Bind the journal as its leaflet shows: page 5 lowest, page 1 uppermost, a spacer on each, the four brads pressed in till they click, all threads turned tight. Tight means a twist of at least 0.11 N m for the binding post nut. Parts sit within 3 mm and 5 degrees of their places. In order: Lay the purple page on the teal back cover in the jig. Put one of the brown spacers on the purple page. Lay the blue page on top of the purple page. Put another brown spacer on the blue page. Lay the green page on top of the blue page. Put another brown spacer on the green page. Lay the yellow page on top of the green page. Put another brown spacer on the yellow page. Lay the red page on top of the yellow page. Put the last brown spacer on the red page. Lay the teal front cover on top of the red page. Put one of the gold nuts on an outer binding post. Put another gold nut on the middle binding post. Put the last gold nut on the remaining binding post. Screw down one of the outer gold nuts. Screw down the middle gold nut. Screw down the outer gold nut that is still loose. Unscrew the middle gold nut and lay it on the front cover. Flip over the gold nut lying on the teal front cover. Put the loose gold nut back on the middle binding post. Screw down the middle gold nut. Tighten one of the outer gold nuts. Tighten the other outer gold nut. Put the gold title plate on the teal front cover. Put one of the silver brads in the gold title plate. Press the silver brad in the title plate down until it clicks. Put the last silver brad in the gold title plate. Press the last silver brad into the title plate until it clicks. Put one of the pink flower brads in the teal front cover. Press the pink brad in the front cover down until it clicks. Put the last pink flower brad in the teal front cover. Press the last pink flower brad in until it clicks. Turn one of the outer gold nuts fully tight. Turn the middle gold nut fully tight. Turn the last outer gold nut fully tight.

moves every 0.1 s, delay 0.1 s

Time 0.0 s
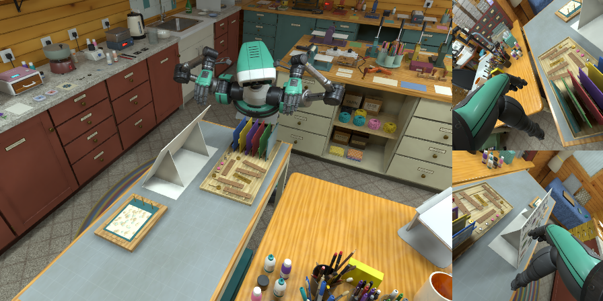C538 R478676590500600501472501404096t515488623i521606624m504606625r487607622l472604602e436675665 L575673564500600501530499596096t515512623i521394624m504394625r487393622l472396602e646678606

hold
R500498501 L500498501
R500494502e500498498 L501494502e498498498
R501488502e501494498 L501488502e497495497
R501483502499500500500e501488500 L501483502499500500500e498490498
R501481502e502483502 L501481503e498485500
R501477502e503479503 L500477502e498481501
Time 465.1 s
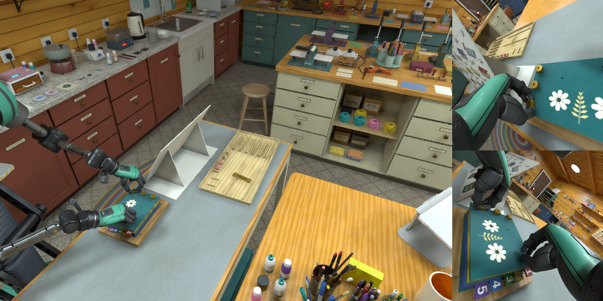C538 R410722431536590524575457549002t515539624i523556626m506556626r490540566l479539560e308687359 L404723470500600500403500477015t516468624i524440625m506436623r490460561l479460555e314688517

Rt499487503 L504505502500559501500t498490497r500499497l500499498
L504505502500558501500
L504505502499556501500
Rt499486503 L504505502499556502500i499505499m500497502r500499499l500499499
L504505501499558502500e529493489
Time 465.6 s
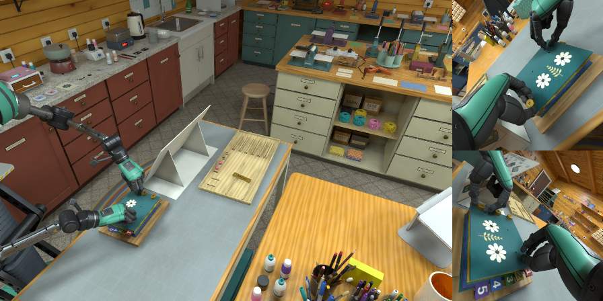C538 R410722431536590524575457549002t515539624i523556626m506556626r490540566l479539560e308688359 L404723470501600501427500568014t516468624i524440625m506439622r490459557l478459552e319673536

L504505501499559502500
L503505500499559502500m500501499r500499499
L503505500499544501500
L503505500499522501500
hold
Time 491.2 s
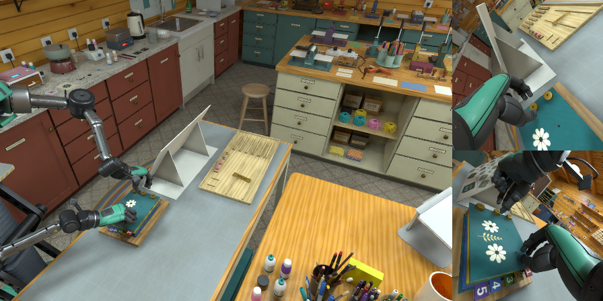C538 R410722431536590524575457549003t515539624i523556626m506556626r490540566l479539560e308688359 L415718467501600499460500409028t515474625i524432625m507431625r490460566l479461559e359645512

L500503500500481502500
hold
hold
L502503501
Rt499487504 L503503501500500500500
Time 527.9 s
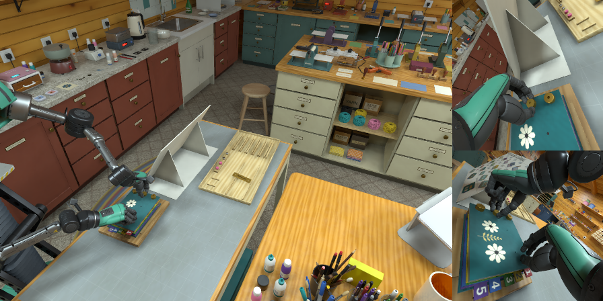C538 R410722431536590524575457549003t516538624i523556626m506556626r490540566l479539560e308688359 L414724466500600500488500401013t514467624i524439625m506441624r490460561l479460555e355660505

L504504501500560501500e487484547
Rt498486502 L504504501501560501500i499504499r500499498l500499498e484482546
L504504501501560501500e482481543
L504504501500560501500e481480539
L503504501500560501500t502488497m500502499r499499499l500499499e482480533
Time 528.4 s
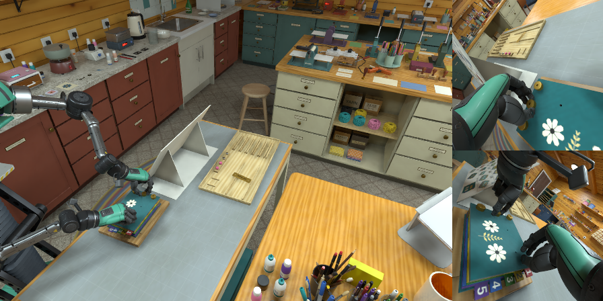C538 R410722431536590524575457549002t515539624i523556626m506556626r490540566l479539560e308688359 L414724467500600501408500460013t513469624i524440625m506442624r491459557l479459552e348652527

L503504501500556500500e487481524
L502505501500551501500e494479515
Rt499487503 L503504501499541501500t501488497r500498499e500482507
L504504501499524500500
hold
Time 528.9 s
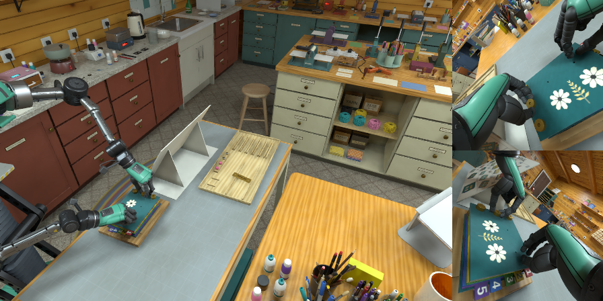C538 R410722431536590524575457549003t515538623i523556626m506556626r490540566l479539560e308688359 L414724467499600500411499546013t514468624i524439625m506441624r490458556l478458551e343642538

hold
hold
L503502501500499500500t500493498i499503499m500501500
L503501501500494500500t500499500i500501500m500501500
L502502500500478501500t500501500i500499500m500499500e497513498
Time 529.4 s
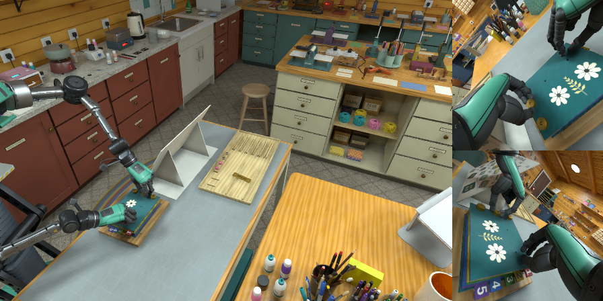C538 R410722431536590524575457549003t515539624i523556626m506556626r490540566l479539560e308688359 L414724467500600500414500552014t514468624i524439625m506441624r490457556l478458551e343641538

L503502500499460500500t500501500i500499500m500498500
L503501500499447499500t500502500i500498500
L503500500499442499500t502499500i499500500m501500501r500503507l501503506
L502501499500440500500t502498500m501503501r500503510l501503509e520520464
Rt499488504 L502502500500440500500r500502509
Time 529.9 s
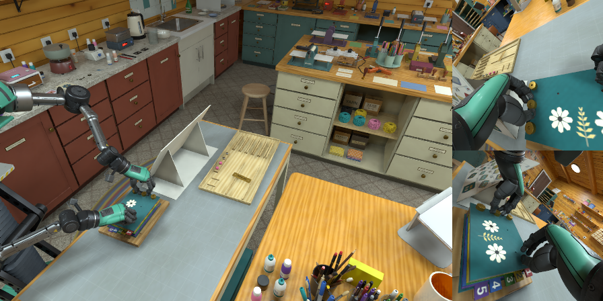C538 R410722431536590524575457549003t515538624i523556626m506556626r490540566l479539560e308688359 L414723467500600499401500489018t514471625i524437625m506439625r490458557l478459552e345650533

L502501499500441500500m500505500
L500502499500441500500t501494499i500502500m500502499r500500501e518518449
Rt499487502 L500503499501441501500t502488497i500504499m499504498r500500498l500500498
L501503499501442501500t502483495i500506498m499506496r500500497
L501504499501460501500i499506498m499507496r500500497l501500497
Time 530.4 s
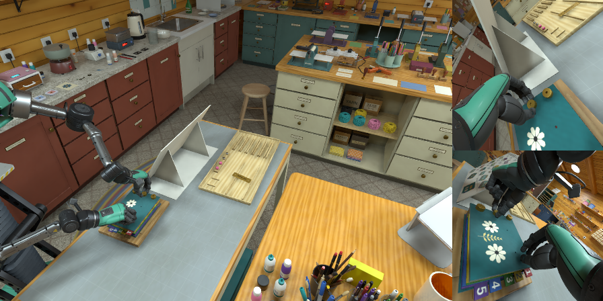C538 R410722431536590524575457549002t515539625i523556626m506556626r490540566l479539560e308688359 L414723467501600499467500406014t514469624i523439625m506441626r490460565l479461559e353659512

L501504500500485501500i499506498m500507497r500500497l501499497
Rt498486502 L502504501500517501500i499507498r500500497e499496512
L503504501500541501500r500500497l500500498e495490533
L504504501500556501500r500500497l500500498e492486544
L505504501500559501500e487485547
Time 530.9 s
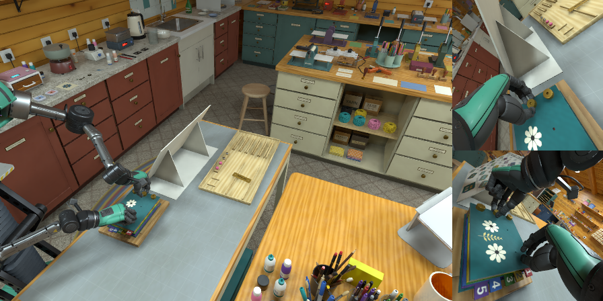C538 R410722431536590524575457549002t515539624i523556626m506556626r490540566l479539560e308688359 L414723467500600500458500409012t514468624i524439625m506442625r490460560l479460555e354659509

L505504500500560501500r500499497l500499498e484483546
L504504500500560500500e482481543
L504504500500560500500e482480539
L504504500500560501500r499499499l500499498e483480533
L503505500500556501500e488482523
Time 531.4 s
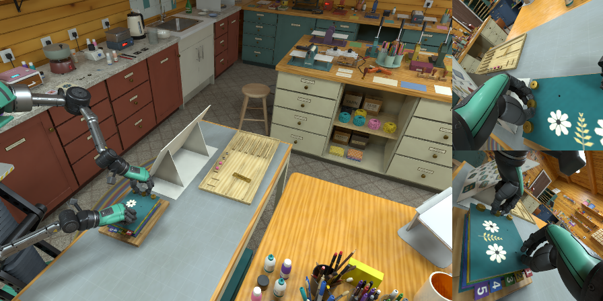C538 R410722431536590524575457549002t515539624i523556626m506556626r490540566l479539560e308687359 L414724467500600500401500488012t514469624i524440625m506443625r490459557l478459552e346651531

L503505500500551501500e495480514
Rt499486503 L503505500500542501500t502490498i499504499m500503499e500482507
L503503500499524500500t500498500i500501500m500501500l500500501e501489503
L502502500499501500500t500501500i500499500m500499500
Rt499486502 L502503500500475501500t499501500i500499500m500498500e497515497
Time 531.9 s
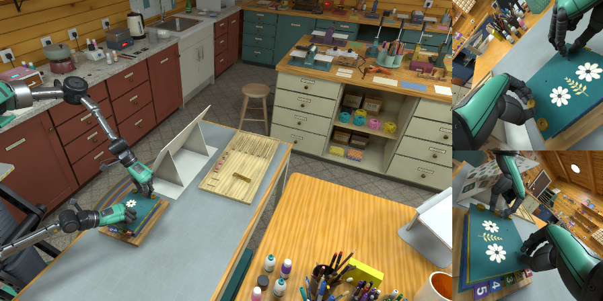C538 R410722431536590524575457549003t515538624i523556626m506556626r490540566l479539560e308688359 L414723467500600500414500551014t515470625i524439625m506442625r490458556l478459551e343642538

L502503500500456501500t500502500i500498500m500498500
L502502500499445499500t500502500i500498500m500498500
L503500500499442498500t501495500i499500500m501500500r501502510l501502508
L503500500499440499500t501493500e520520463
L502501500500440500500t501496500m500501500
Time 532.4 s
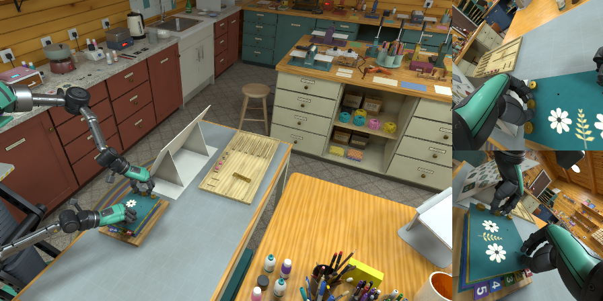C538 R410722431536590524575457549003t515538623i523556626m506556626r490540566l479539560e308688359 L414723467500600499403500475017t514470625i524437625m507439625r490460562l478460556e344651532

L502501499500440500500t502494498i500502499m499502499r500499501
L502502499501440500500t502488496i500505499m499505498r500500497l500500498e518518447
L501502500501440501500t503484495i499506498m500507497l501500497
L501502500501444501500i499506498r500500497
Rt498487504 L501503500500465501500i499507498m500506498r500500497l501499498
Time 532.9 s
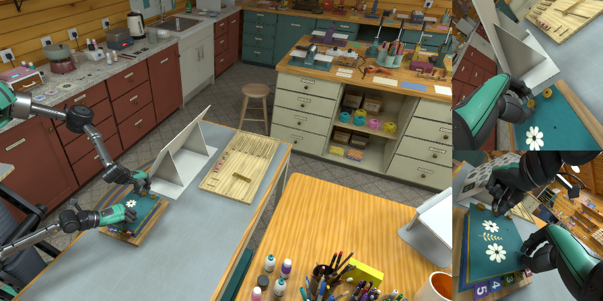C538 R410722431536590524575457549003t515538623i523556626m506556626r490540566l479539560e308688359 L414723467500600499471499404013t513468624i524439625m506441625r491460563l479461557e353660510

L502504500500491500500l500500498
Rt498487503 L503504501500523500500r500500497l500500498e498495517
L504504501500545500500l500500498e494490536
L505503501500557501500r500500497l500499498e490486546
L505504501500559501500e487484547
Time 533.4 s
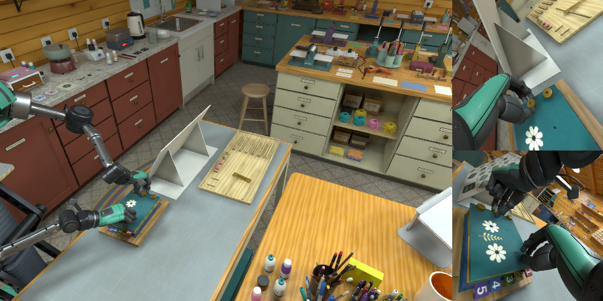C538 R410722431536590524575457549002t515539624i523556626m506556626r490540566l479539560e308688359 L414723467500600500463500407012t514468624i524439625m506442625r491460560l479460554e354660510

L505504501500560501500r499499498l500499498e484482546
L504504500500560500500e482480543
L504504500500560500500e482479538
L503504500500560501500m500504498r500499499l500499499e484480531
L503505500500555501500e489482522
